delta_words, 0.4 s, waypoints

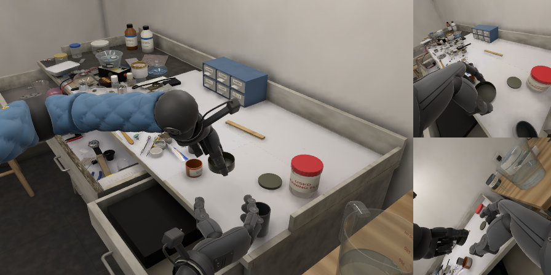R 28 452 501, -8 0 100, 99 14 8, 72, tips 17 2 124, 28 91 125, 6 90 124, -17 91 121. L 22 441 630, 42 91 4, 21 -5 -98, 34, tips 16 -12 124, 27 -80 125, 6 -45 64, -14 -43 57. Camera 567, -1 52 85, 100 1 0

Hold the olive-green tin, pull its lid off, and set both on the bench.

R right 6 up 1 near 53 tipaway 0 open 1t500500500i500500500m500500500r500500500 L right 12 down 60 away 30 tipaway 0 close 15t503484499i499516497m500500500r500500500
